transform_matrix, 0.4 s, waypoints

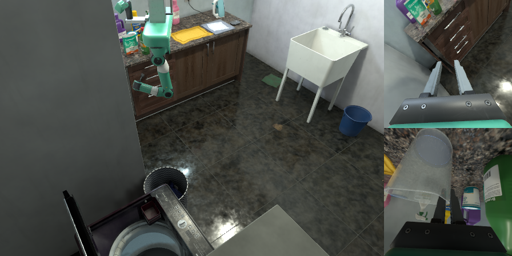R 109 -723 131, 42 -59 -69, 77 63 -6, 9. L 202 6 78, 11 -86 -50, -92 9 -37, 32. Base. Camera -236 1907 1406, 0 -72 -70, -100 0 0
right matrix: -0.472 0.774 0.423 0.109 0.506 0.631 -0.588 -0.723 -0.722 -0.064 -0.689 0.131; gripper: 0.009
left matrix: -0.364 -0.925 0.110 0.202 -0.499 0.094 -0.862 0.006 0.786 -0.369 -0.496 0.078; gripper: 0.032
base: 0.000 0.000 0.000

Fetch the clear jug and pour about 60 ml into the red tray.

right matrix: -0.471 0.778 0.416 0.107 0.506 0.624 -0.595 -0.723 -0.722 -0.070 -0.688 0.123; gripper: 0.000
left matrix: -0.366 -0.924 0.111 0.202 -0.498 0.094 -0.862 0.005 0.786 -0.371 -0.495 0.078
